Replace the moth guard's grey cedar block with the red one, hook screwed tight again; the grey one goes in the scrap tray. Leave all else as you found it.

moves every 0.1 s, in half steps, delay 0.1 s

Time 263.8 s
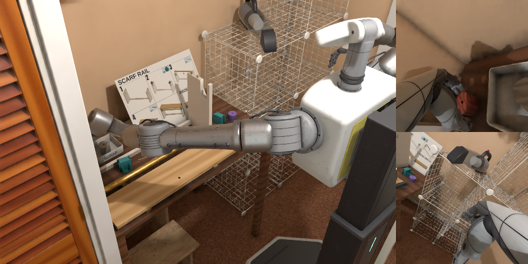C539 R657717627500600500436500577104t509490633i525612635m507613635r489613631e719612558 L377769532498598479600500491067t512491634i525408636m507408635r488407632e465693479

L502498499
hold
hold
Lt500498500i500501500m500502500r500501500
Lt501494500i500504500m500505500r500505500
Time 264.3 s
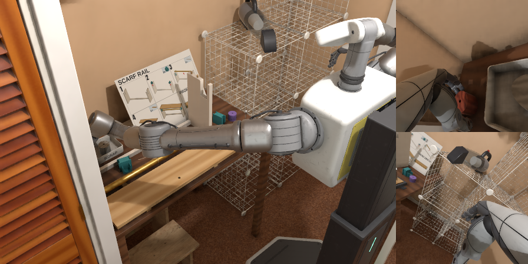C539 R658717627500600500436500577104t509490633i525612635m507613635r489613631e719612558 L377770532498598479600500491067t512491634i525408636m507408635r488407632e465693480

Lt501491500i500508500m500508500r500508500
Lt502489500i500510500m500510500r500510500
Lt502490500i500511500m500511500r500511500
Lt500497500i500505500m500505500r500505500
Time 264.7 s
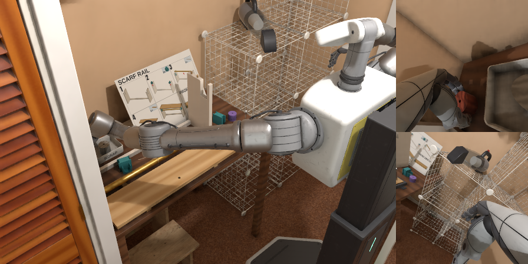C539 R658717627500600500436500577104t509490633i525612635m507613635r489613631e719612558 L377770532498598479600500491047t514480634i525417636m507418635r488417632e465693480

Lt500502500m500501500r500505499
Lt501489498i499507498m500502499r500504500
Lt502475494i499514497m500506498
Lt503467491i498518496m500508498r500502500
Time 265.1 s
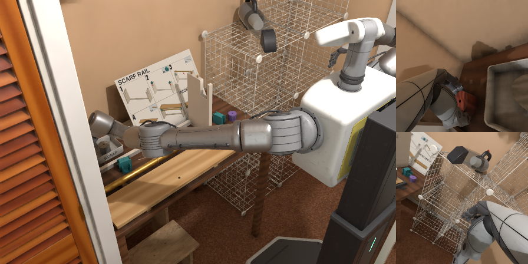C539 R658717627500600500436500577104t509490633i525612635m507613635r489613631e719612558 L377770532498598479600500491041t514478634i525421635m507421635r488424632e465693480

L503492498t502471492m500508498
L503470498500502500500t502472492i498520495m500510497r500503500
L502440499500504500500t502476494i498519496r500502500
L509408499500508500500t501478495i498516497m500509498e481440462
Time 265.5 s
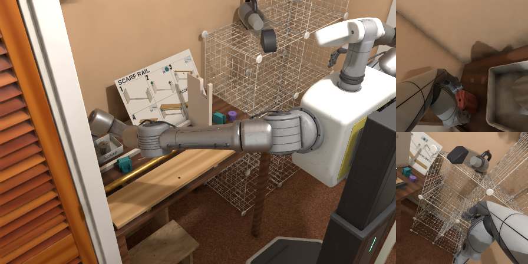C539 R657717627500600500436500577104t509490633i525612635m507613635r489613631e719612558 L377766532498598479600500490039t514476634i525420636m507422635r488427632e465692478

L522392505502512499500t501481495i498514497m500507498e480428451
L549398514502514499500t501483496i499513498m500506499e484430449
L577414524500516500500t501485497i499511498m500505499
L599434532499516498500t500486497
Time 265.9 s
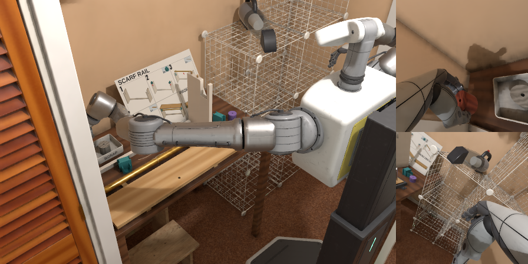C539 R658717627500600500436500577104t509490633i525612635m507613635r489613631e719612558 L384746534495598480598501481040t514477634i525420636m507422635r488427631e461678467

L609450537501514497500t500487498i499510498
Re497500502 L611456541501514497500t500488498m500504499e499470487
L613458540498514497500t500488498e498472497
L612456538498514497500t500487497i499509498e500474504
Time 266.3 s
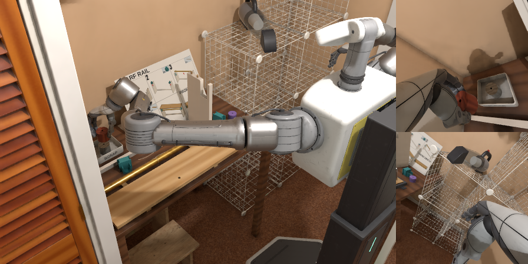C539 R658717627500600500436500577104t509490633i525612635m507613635r489613631e719612558 L406735543492598481596502471040t514478634i526421636m507422635r488427631e460670460

L613456540498514497500t500487497e500480512
L613458540501514497500t501487498e502482522
L614458541501512497500t501485497i498510498m500504499e502482525
L615460538498512497500t501483497m500505499e503484534
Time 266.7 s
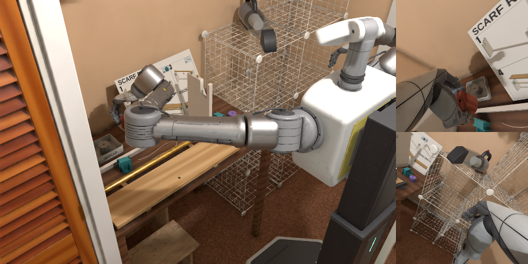C539 R658717627500600500436500577104t509490633i525612635m507613635r489613631e719612558 L430726551490598482592502461040t514478634i526421635m507422635r488427631e460665460

L613458540498514497500t501483497e503484538
L613458540499514498500t501483496i499511498e505486544
L613458540499514498500t501484496e507484552
L613458540499514498500t501484497i499510498e511484562
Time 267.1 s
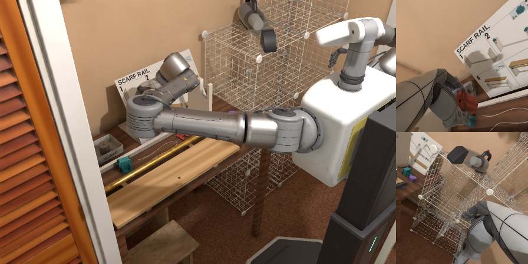C539 R658717627500600500436500577104t509490633i525612635m507613635r489613631e718612558 L453718560489598482588501452040t514477634i525421636m507422636r488427631e460662467

L613458540499514498500t501485497e513482565
L615458538499514498500t501484497e517482572
L613458540499514498500t501484497e522480576
L613456540499514498500t501484497e526478578
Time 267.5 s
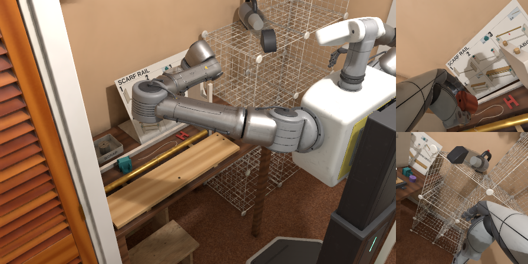C539 R658717627500600500436500577104t509490633i525612635m507613635r489613631e718612558 L476709568487598483583501444040t514477634i525421636m507422636r488427631e463658480

L613456540499514498500t501484497e533460578
L612456538499514498500t501484497e539446577
L611458536499514498500t501484497e550432575
L611456536500514500500t501484497m500505498e555430572
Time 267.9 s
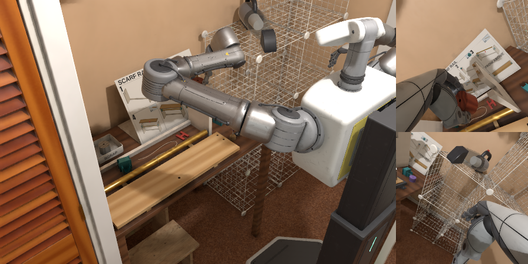C539 R658717627500600500436500577104t509490633i525612635m507613635r489613631e718612558 L500701577486598484576500435040t514477634i525421636m507422636r488427631e469650496

L611456536500514500500t501484497e558448572
L611456536502514499500t501484497e565444568
L609460537501514497500t501483497i499511498e571440564
L611464536501514497500t501483497e573454563
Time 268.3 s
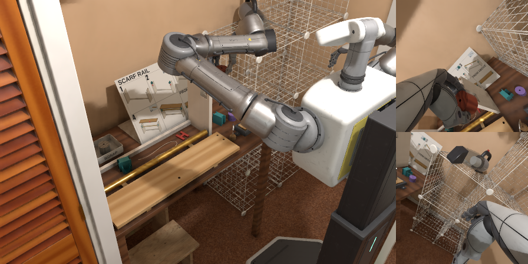C539 R658717627500600500436500577104t509490633i525612635m507613635r489613631e718612558 L523692586484598486570501428040t514478634i525421636m507422635r488427631e482636511

L608476536500516500500t501483497
L596508531500518500500t501483497
L577546524502518499500t501484497
L549582514502518499500t501485497
